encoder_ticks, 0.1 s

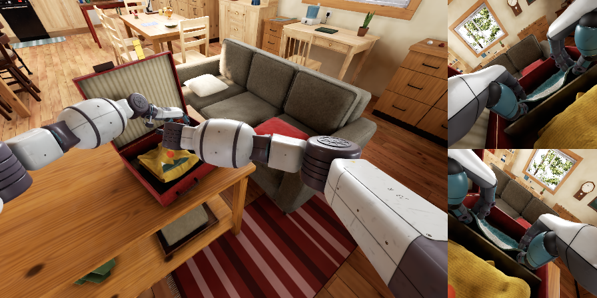R joints 89 9 -88 81 20 -98 106, 807 85 850, 18 -10 -98, 80 -56 21, 8, tips 22 48 153, 30 77 154, 6 77 154. L joints 90 38 -80 61 114 -38 -49, 918 206 852, 12 -18 -98, -61 76 -22, 10, tips 22 -49 153, 30 -80 154, 6 -78 154. Torso joints 484. Base. Head 0 45. Camera 195 0 1450, 71 0 -71, 0 -100 0
3059,2153,1046,2968,2278,930,3258,8,22,48,153,30,77,154,6,77,154,3072,2486,1136,2746,3343,1611,1486,10,22,-49,153,30,-80,154,6,-78,154,484,0,0,2048,2047,2560

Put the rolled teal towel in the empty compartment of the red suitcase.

3059,2152,1046,2968,2278,929,3258,40,21,28,153,30,88,154,6,88,155,3072,2487,1137,2747,3343,1611,1486,40,21,-28,154,30,-88,155,6,-88,155,484,0,0,2047,2047,2560
